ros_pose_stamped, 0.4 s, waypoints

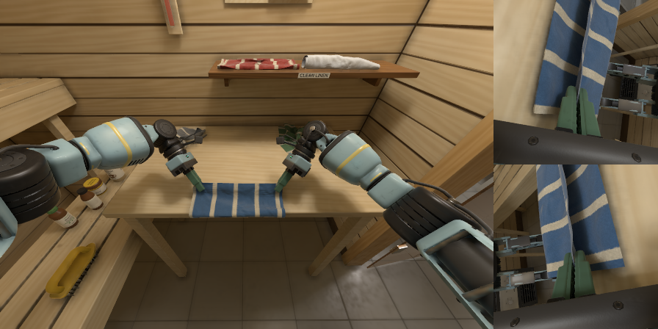R 570 -105 840, -44 56 -70, 85 0 -53, 2. L 573 152 841, -44 -55 -71, -85 0 53, 2. Base. Head 0 42. Camera 215 0 1263, 74 0 -67, 0 -100 0
right_pose: {position: {x: 0.5702, y: -0.1054, z: 0.8403}, orientation: {x: -0.705, y: -0.596, z: -0.011, w: 0.384}}
right_gripper: {position: 0.0019}
left_pose: {position: {x: 0.5726, y: 0.1520, z: 0.8415}, orientation: {x: 0.708, y: -0.594, z: 0.010, w: 0.381}}
left_gripper: {position: 0.0020}
base: {forward: 0.0000, left: 0.0000, turn_left: 0.000}
head: {pan: -0.002, tilt: 0.732}

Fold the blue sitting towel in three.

right_pose: {position: {x: 0.5689, y: -0.1054, z: 0.8348}, orientation: {x: -0.705, y: -0.582, z: 0.013, w: 0.405}}
right_gripper: {position: 0.0000}
left_pose: {position: {x: 0.5692, y: 0.1500, z: 0.8351}, orientation: {x: 0.706, y: -0.585, z: -0.013, w: 0.399}}
left_gripper: {position: 0.0000}
head: {pan: -0.004, tilt: 0.732}
